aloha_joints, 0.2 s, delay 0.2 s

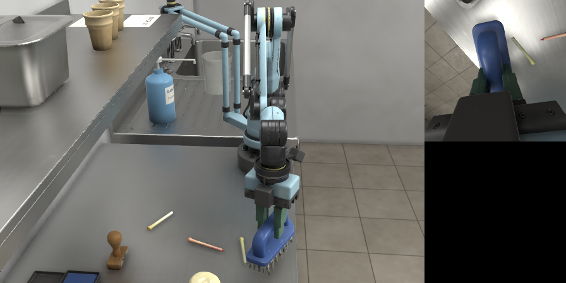R joints -48 27 121 0 90 26, 285 319 91, 0 0 -100, 37 -93 0, 25. Camera 865 904 699, -54 -72 -45, -79 61 -3
[-0.841, 0.468, 2.107, 0.001, 1.569, 0.458, 0.27]

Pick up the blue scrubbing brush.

[-0.837, 0.497, 2.147, 0.002, 1.569, 0.446, 0.00]
